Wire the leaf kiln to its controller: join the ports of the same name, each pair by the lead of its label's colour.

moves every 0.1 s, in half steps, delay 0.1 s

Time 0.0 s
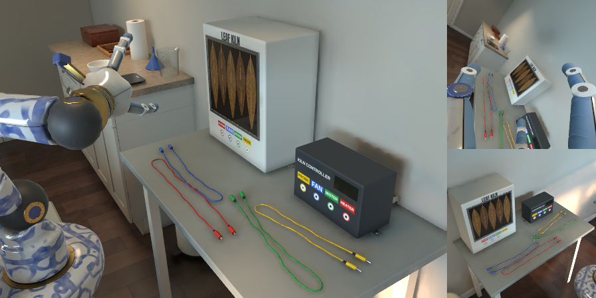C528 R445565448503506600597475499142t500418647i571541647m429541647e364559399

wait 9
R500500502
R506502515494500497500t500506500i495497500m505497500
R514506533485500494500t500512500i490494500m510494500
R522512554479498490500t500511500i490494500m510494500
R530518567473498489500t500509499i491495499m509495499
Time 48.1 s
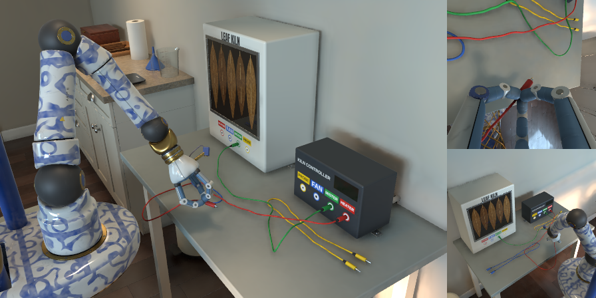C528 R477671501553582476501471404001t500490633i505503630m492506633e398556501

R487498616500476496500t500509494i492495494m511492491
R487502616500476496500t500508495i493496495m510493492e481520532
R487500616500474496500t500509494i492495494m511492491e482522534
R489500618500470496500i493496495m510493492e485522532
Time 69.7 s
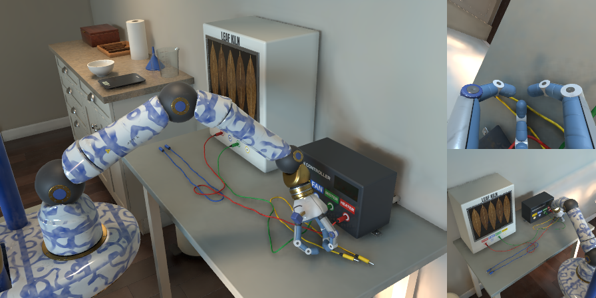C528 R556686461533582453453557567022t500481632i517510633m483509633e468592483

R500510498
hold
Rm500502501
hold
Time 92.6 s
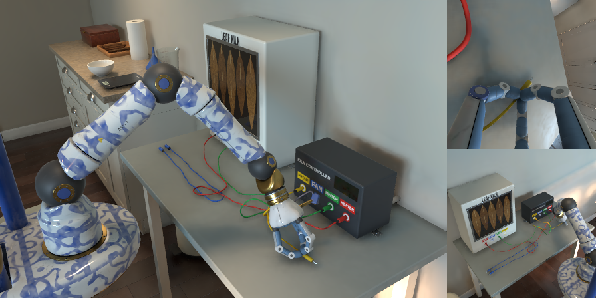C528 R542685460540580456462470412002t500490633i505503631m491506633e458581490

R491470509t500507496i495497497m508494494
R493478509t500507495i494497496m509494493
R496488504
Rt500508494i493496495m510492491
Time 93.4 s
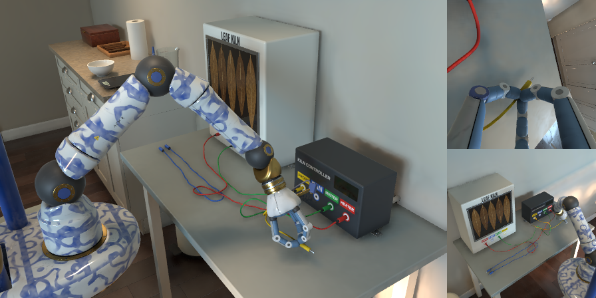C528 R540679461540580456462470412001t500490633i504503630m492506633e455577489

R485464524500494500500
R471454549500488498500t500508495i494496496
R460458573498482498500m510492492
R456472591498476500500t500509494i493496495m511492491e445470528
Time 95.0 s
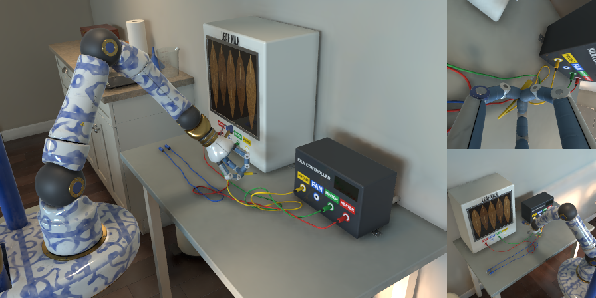C528 R505670538564577501540468414001t500491633i505503630m492506634e421563505

R453502602502466500500t500509494m511492491e478508522
R455504602502468500500t500508494m510492491e479512526
R459506601500470498500
R473510600502476498500
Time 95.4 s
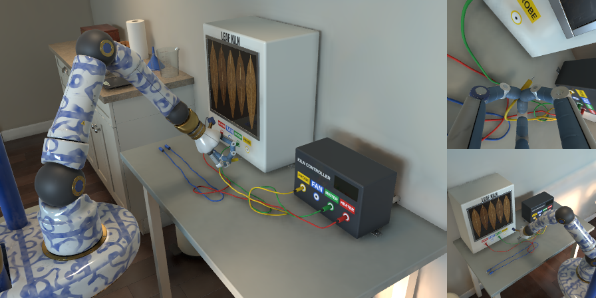C528 R494670561562576517560468427001t500491633i505503630m492506634e416564510

R490516596502480500500
R514520577502484500500t500509493i492495494m511492490
R530522557502490500500t500510493i491495493m513491489
R530518537t500511492i490494492m514490488
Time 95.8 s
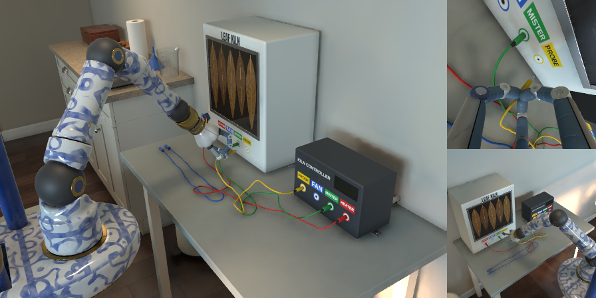C528 R493674580560576526569467436001t500491633i505503630m492506634e419571517

R526512519
R517504508t500510493i492495494m512491490
Rt500508494i493496495m510492491
R500500498500498500500
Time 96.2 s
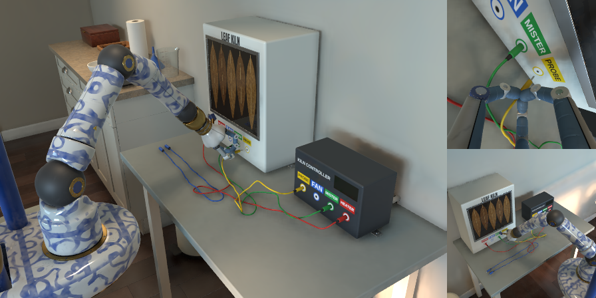C528 R498676585560576527570467436001t500491634i505503631m492506634e424576519

R500500498
hold
R502500502
R509498505
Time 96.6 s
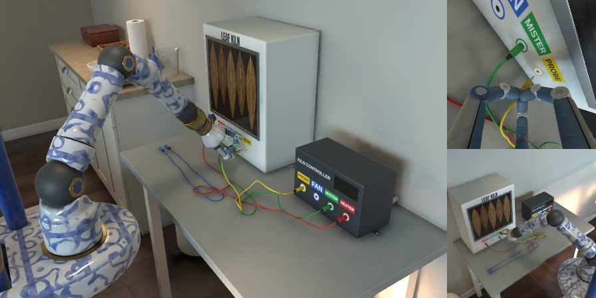C528 R498676585559576527571467437001t500491634i505503631m492506634e425576519

R515498508502502498500
R515500508
R511504505
R510506499
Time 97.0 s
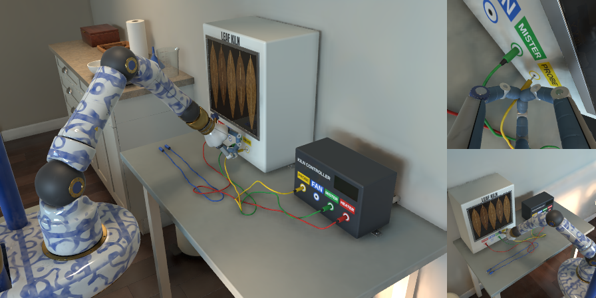C528 R501676586560575527570467436001t500491634i505503631m492506634e426577520

R510506499
R508502501
R508500503
Rt500509494m511492491
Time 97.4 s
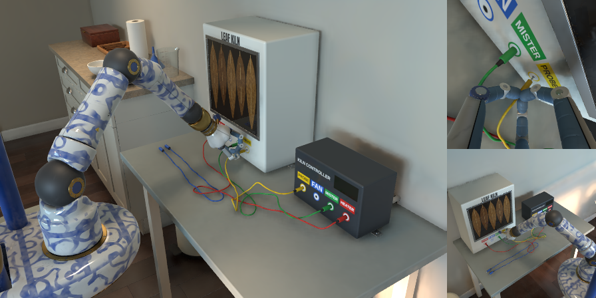C528 R502677586560575527570467436001t500490633i504503630m492506634e427579521

R504500502t500510493i492495494m512491490
Ri491494493m513491489
Rt500511492i490494492m514490488
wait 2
R509500505t500512491i489494491m515490486
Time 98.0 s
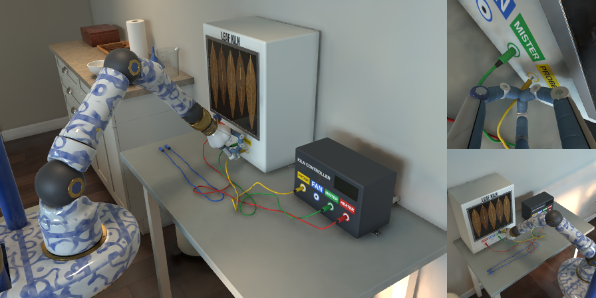C528 R503677587560575527570467436001t500490633i504503630m492506634e428579520

R515500508t500513490i488493490m516489485
R519500508
R519498508
R523500510
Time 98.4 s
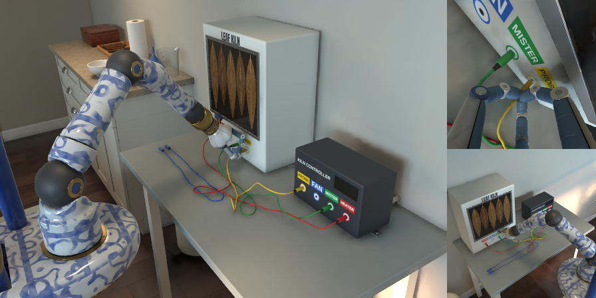C528 R504677588560575527570467436000t500490633i503502630m491506634e430580520

R525500511
R521502508
R517500506
R510502503
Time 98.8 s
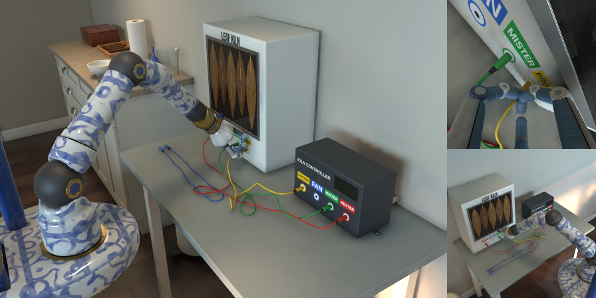C528 R505677588560575527570467437001t500490633i503502629m490506634e432581520

R504500500
R500500496e488496503
R497500494e488496503
R495500494500500500500e492498503
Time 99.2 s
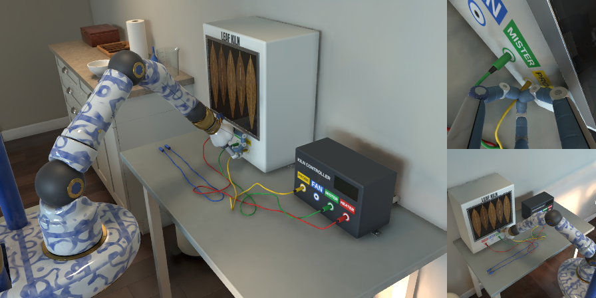C528 R505677588560575527570467436001t500490633i503502630m491506634e430580520

R498500496t500510493i493495494m513491489
Rt500511493i492495493m514490488
Rt500512491i490494491m515490486
hold
R498500498t500507493i495496494m510492489
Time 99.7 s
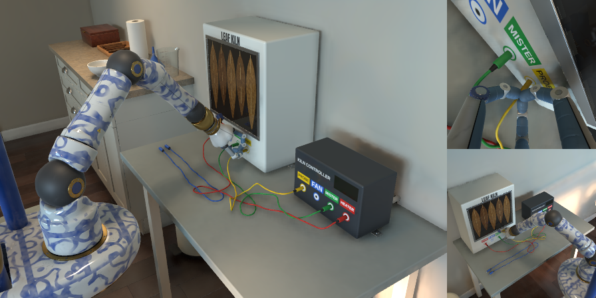C528 R505677588560575528570467436000t500491633i504503630m492507634e429580521

R496500498t500498497i505502499m500498495
R494500497t500491499i512506502m493502498
R491496495t500490501i512507503m491503500
R483482490t500492501m491504501
R468466485500496500500t500497500m496502501
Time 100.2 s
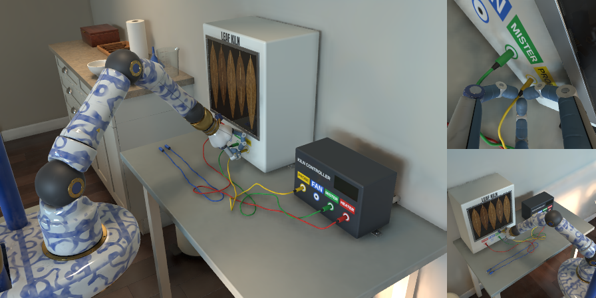C528 R504677587560575527570467436015t500483632i513507631m487508632e428579521

R444450484500482502500
R426444486498466502500t500501500
R410460504498450502500
R400484525498440504500
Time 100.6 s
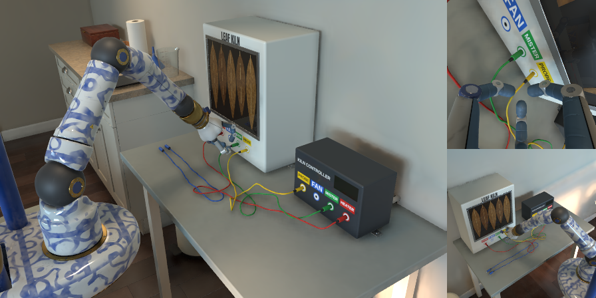C528 R492667584556575535578467447023t500480632i517509632m483510633e422568512

R399500537496436504500
R406508539496436504500
R408510538499434506500
R408508540498434504500
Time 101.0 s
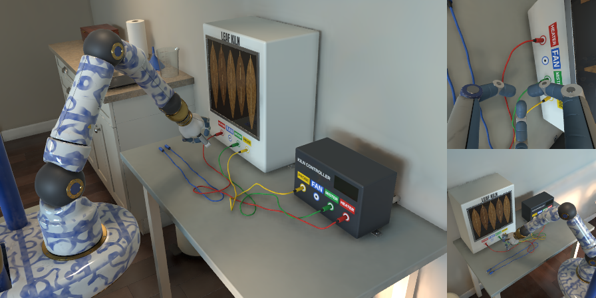C528 R470666591534577554594468488022t500481632i517510632m483510633e424563504

R410502540500434504500
R404502543500434504500e621576465
R412504544502440504500e597584487
R416514545500446504500
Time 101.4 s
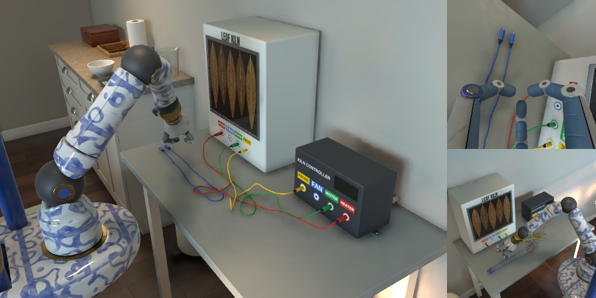C528 R449668600504579561588469534022t500481632i517510632m483510633e448574495

R436530541500458502500
R460540535500470502500
R475538527500482502500
R490528517
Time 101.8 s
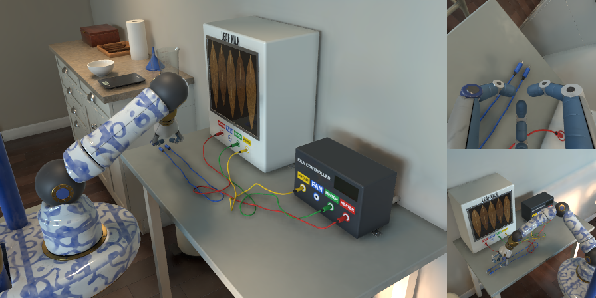C528 R435674609484580558573470561022t500481632i517510632m483510633e461592500

R495514507502498500500
hold
R502500500
hold
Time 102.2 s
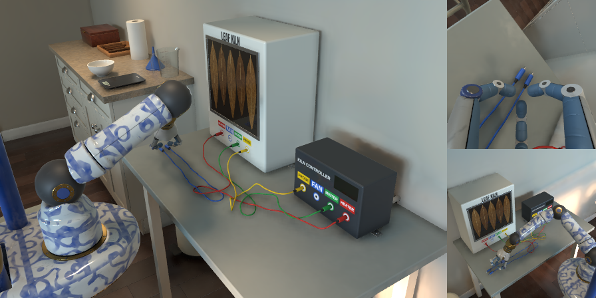C528 R433678611482579558571470564022t500481632i517510632m483510633e461596503

R500500502
R495510511
R490522521498502500500
R487530526
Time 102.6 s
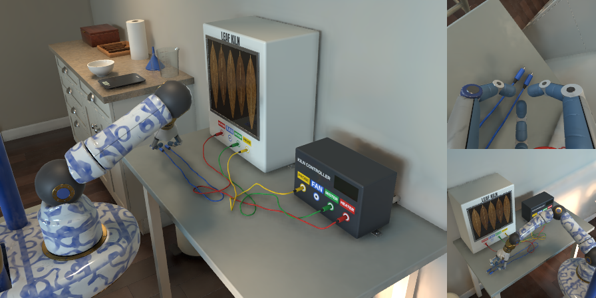C528 R433679612482579558571470563022t500481632i517510632m483510633e461597504

R488532523
R494530515500502498500
R495528509
R496520504
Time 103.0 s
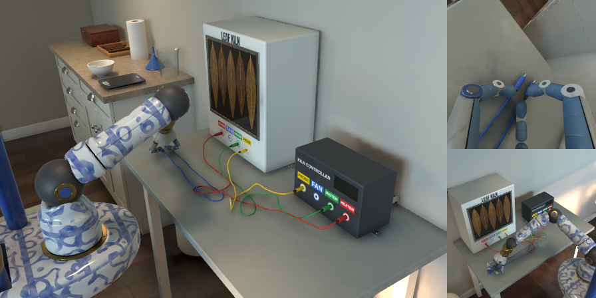C528 R431686617483580558572470563022t500481632i517510632m483510633e459601510

R500514502
hold
hold
R500508502t500502500i498499500m500499501
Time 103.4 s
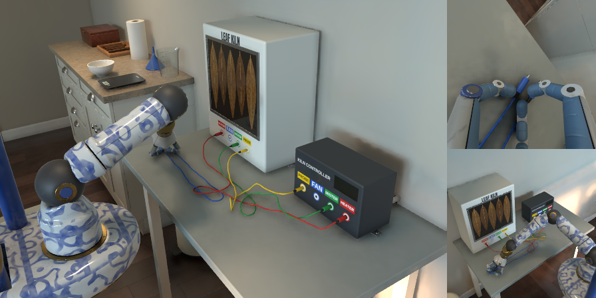C528 R430688618484580558572469562021t500481632i517510632m485510632e458602512

Rt500505500i496498500m502498501
Ri496498500
R498508502t500504500i496498500m502497501
Rt500504500i496498500m502497501
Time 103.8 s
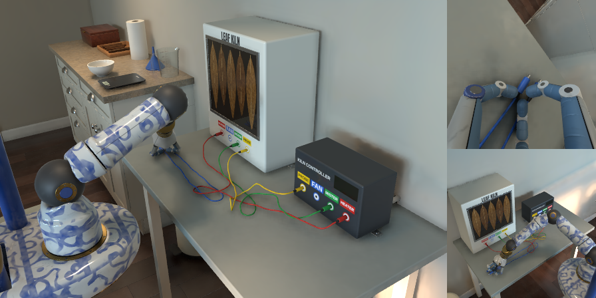C528 R431688618484580558572469562015t500485632i514508633m488509632e458602512

Rt500504500i496498500m502496501
Rt500504500i496497500m502496501
R496504500t500499500i500499500m502496501
R498494500t500500499i499499500m499498500
